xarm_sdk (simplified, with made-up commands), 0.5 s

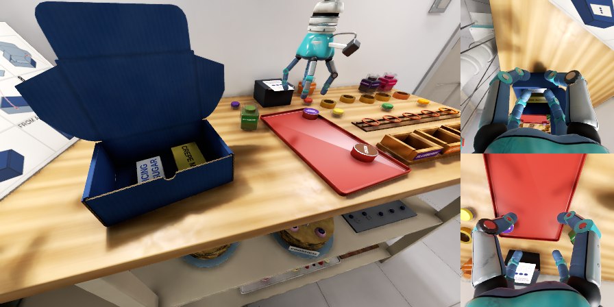R 514 -409 121, 0 1 -100, 67 74 1, 84, tips 0 -49 123, 48 0 123, 0 48 123, -48 0 123. L 444 215 162, 0 -21 -98, 67 72 -16, 36, tips 0 25 123, 24 0 123, 0 -25 123, -24 0 123. Base. Head -23 39. Camera 155 -33 275, 72 -30 -63, -39 -92 0
right.set_servo_cartesian([514.3, -408.6, 121.2, 179.5, -0.2, 137.8])
right.set_gripper_position(563)
right.move_thumb(0.0, -48.6, 123.1)
right.move_index(48.4, 0.0, 123.3)
right.move_middle(0.0, 48.4, 122.9)
right.move_ring(-48.2, 0.0, 122.9)
left.set_servo_cartesian([443.8, 215.2, 161.8, -170.9, 8.5, 138.3])
left.set_gripper_position(242)
left.move_thumb(0.0, 24.6, 122.8)
left.move_index(24.3, 0.0, 123.0)
left.move_middle(0.0, -24.7, 123.3)
left.move_ring(-24.3, 0.0, 123.1)
base.move(0.0, 0.0, 0.0)
head.move(-22.8, 39.0)

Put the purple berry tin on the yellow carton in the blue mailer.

right.set_servo_cartesian([537.0, -477.8, 103.3, 179.5, 0.0, 137.8])
right.set_gripper_position(564)
right.move_index(48.8, 0.0, 123.3)
right.move_middle(0.0, 48.0, 122.9)
right.move_ring(-49.0, 0.0, 122.9)
left.set_servo_cartesian([443.7, 215.2, 161.7, -170.9, 8.5, 138.3])
left.set_gripper_position(245)
left.move_thumb(0.0, 24.7, 122.8)
left.move_index(25.4, 0.0, 123.8)
left.move_middle(0.0, -25.0, 123.4)
left.move_ring(-24.7, 0.0, 123.2)
